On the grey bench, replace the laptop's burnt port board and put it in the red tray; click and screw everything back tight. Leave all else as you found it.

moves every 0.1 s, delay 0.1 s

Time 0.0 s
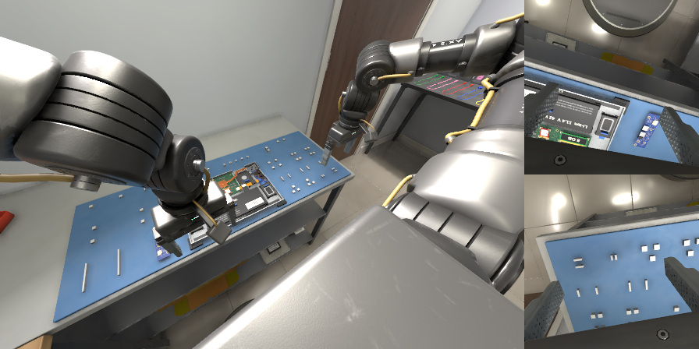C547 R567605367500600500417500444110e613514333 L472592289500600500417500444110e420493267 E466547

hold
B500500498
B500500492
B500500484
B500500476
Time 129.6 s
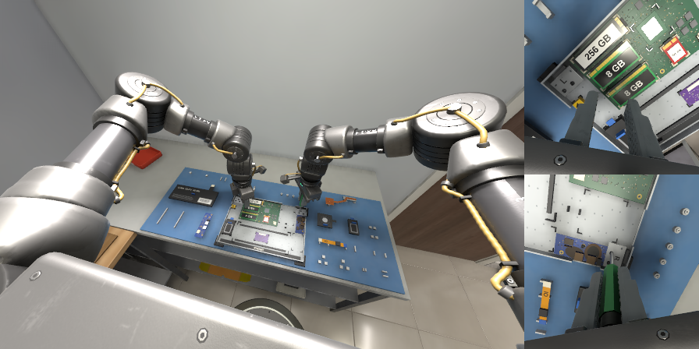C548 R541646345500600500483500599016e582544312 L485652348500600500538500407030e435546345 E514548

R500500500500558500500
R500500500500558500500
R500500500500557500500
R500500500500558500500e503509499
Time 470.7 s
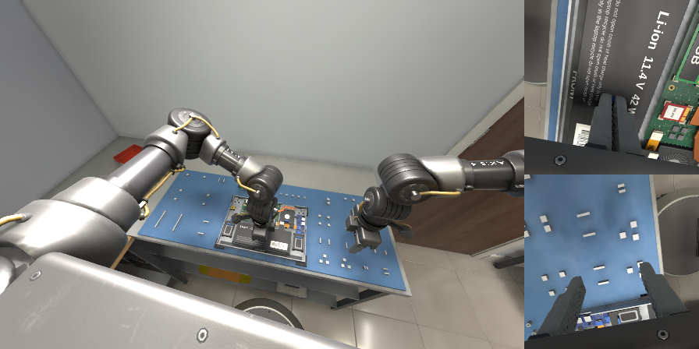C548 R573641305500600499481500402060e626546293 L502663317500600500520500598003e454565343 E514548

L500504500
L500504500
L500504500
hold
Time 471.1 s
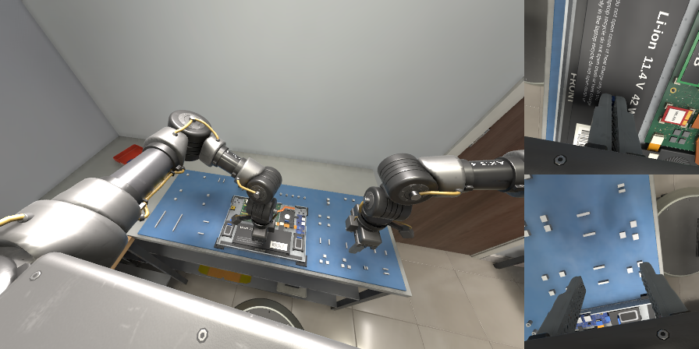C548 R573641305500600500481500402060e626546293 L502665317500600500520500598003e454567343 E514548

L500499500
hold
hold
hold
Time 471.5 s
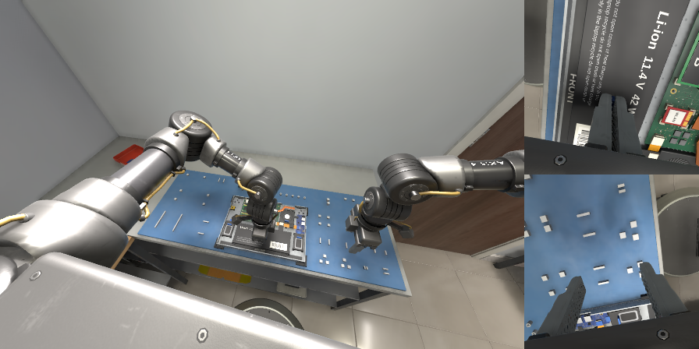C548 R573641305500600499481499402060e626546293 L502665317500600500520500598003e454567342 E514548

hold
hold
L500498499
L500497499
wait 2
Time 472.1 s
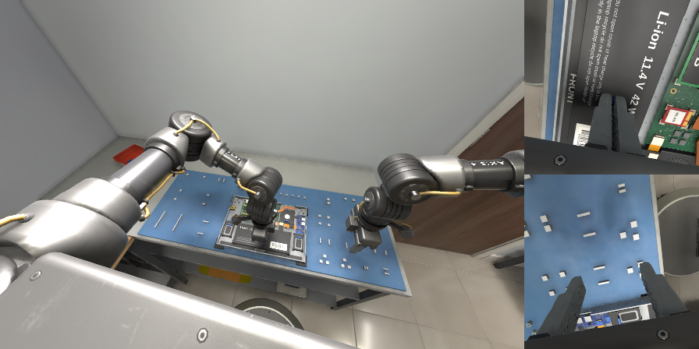C548 R573641305500600499481499402060e626545292 L502665317500600500520500598003e454567342 E514548

L500499499
hold
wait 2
L500499499500500500510
hold
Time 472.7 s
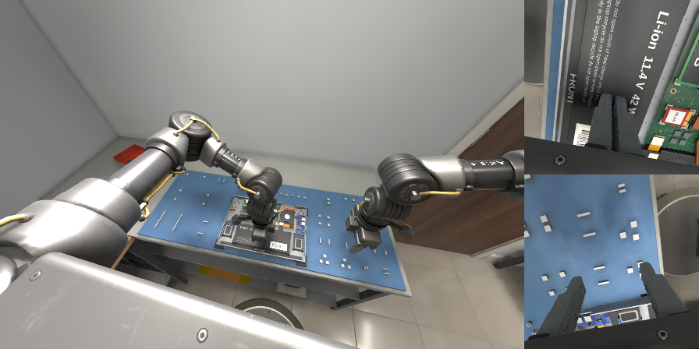C548 R573641305500600499481499402060e626546293 L502665317500600500520500598003e454567342 E514548

hold
hold
hold
hold
L499495501
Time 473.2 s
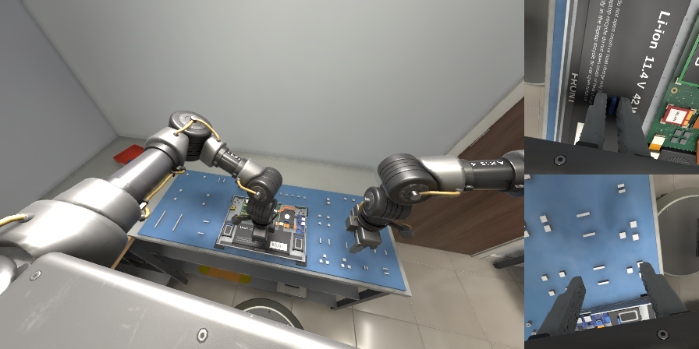C548 R573641305500600500481500402060e626546293 L502665317500600500520500598013e454567343 E514548

L499487501
L496476501
L489469502500500500540
L474470506500500500540
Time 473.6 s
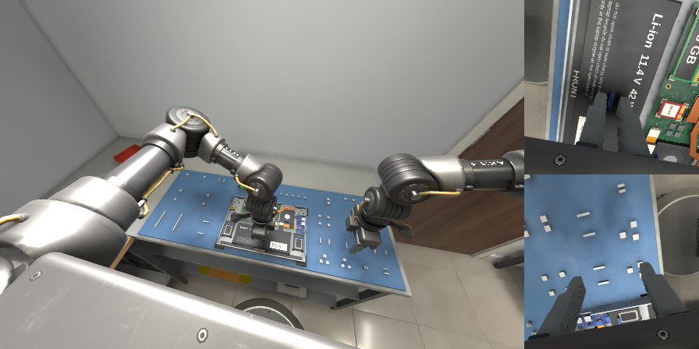C548 R573641305500600499481499402060e626546293 L500658317500600500520500598013e452560344 E514548

L460473510500500500540
Re500500500 L453477511499500501532e451476502
L453478511e451477498
L458479510500500500500e453479495
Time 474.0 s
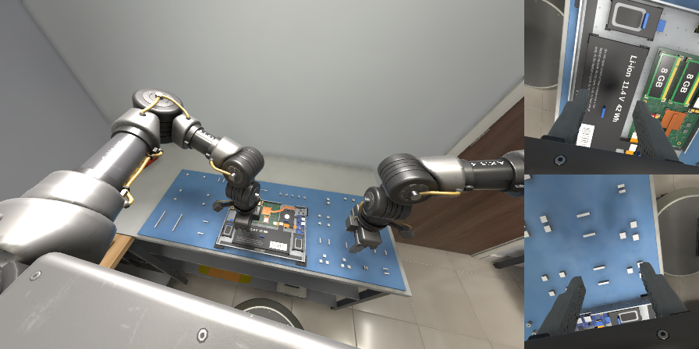C548 R573641305500600499481499402060e626546293 L487648321500600500520500598056e438553345 E514548

L466482508
L476487506
L485493503
L493497502
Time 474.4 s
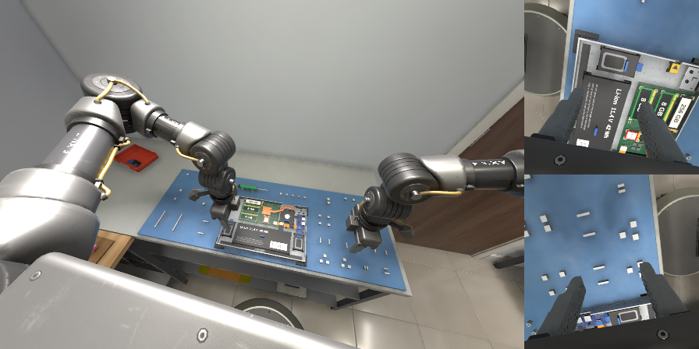C548 R573641305500600500481500402060e626545293 L472640324501600500520500598059e420545343 E514548

hold
hold
hold
hold
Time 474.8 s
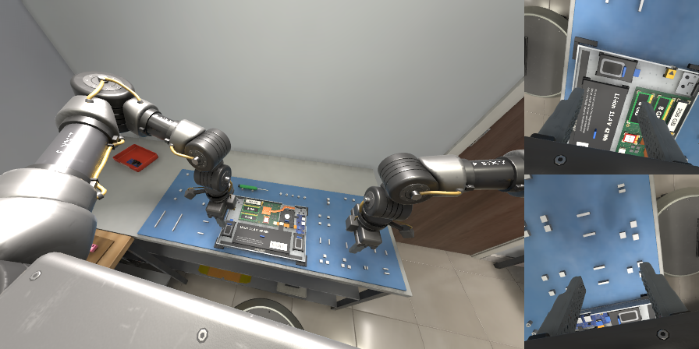C548 R573641305500600499481499402060e626545293 L470639325500600500520500598059e418545342 E514548

hold
hold
hold
hold
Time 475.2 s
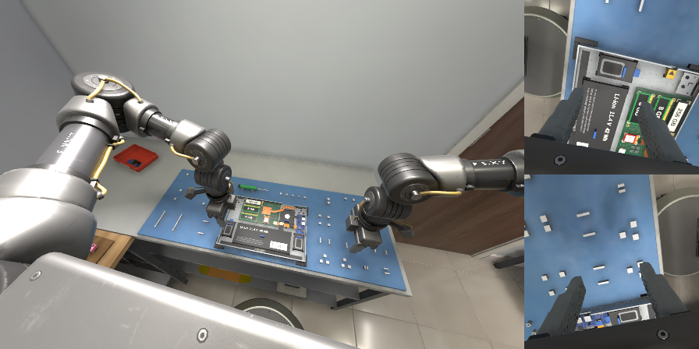C548 R573641305500600499481500402060e626545293 L470639325500600500520500598059e418545342 E514548

hold
hold
hold
hold
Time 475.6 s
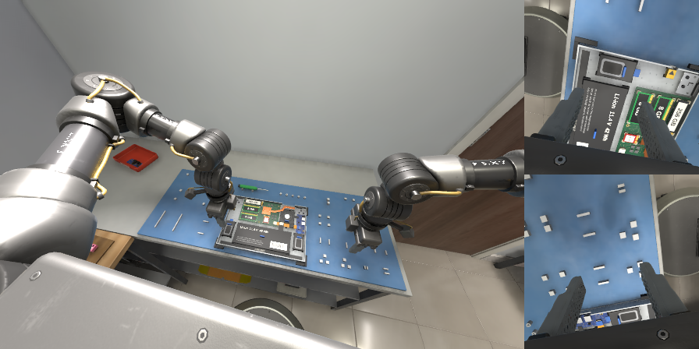C548 R573641305500600499481500402060e626545293 L470639325500600500520500598059e418545342 E514548

done
